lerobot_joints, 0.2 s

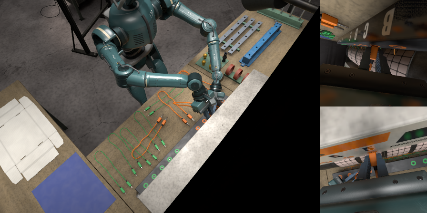R joints 102 21 -104 61 -97 64 -136, 688 -154 267, 52 -1 -85, -1 -100 1, 15. L joints 72 17 -103 57 -28 18 -76, 629 -28 69, 42 -76 -49, 88 47 1, 15. Torso joints 395. Base. Camera 873 -577 1134, -40 31 -86, 72 68 -9
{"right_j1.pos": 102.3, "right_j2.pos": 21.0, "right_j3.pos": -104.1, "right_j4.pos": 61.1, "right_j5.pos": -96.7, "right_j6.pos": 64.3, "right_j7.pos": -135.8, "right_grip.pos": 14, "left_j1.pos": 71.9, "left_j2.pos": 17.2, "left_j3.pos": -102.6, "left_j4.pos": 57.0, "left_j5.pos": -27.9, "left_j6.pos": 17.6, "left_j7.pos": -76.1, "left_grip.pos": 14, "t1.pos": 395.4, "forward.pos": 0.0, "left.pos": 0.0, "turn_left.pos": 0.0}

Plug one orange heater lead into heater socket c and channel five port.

{"right_j1.pos": 101.3, "right_j2.pos": 19.5, "right_j3.pos": -103.9, "right_j4.pos": 57.2, "right_j5.pos": -97.5, "right_j6.pos": 61.7, "right_j7.pos": -137.6, "right_grip.pos": 0, "left_j1.pos": 70.2, "left_j2.pos": 14.5, "left_j3.pos": -103.4, "left_j4.pos": 51.9, "left_j5.pos": -28.2, "left_j6.pos": 19.8, "left_j7.pos": -76.6, "left_grip.pos": 0, "t1.pos": 393.8, "forward.pos": 0.0, "left.pos": 0.0, "turn_left.pos": 0.0}
